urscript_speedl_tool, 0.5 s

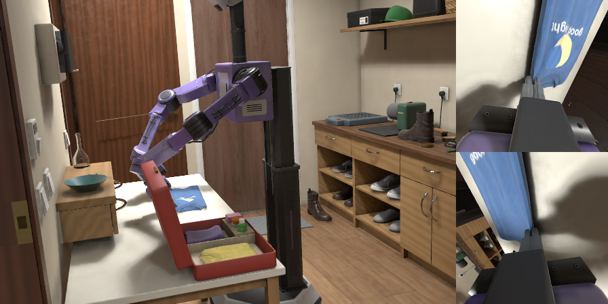R -316 596 2172, 54 84 10, -82 55 -16, 3. L -268 597 1922, 54 84 10, 82 -55 16, 4. Base. Camera 619, -1 20 98, 100 7 0

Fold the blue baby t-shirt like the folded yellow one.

speedl(in_tool([0.000, 0.000, 0.000, 0.00, 0.00, 0.00]), a=5) # right
rq_move(206) # right
speedl(in_tool([0.000, 0.001, -0.002, 0.00, 0.00, 0.00]), a=5) # left
rq_move(203) # left
set_base([0.000, 0.000, 0.000])
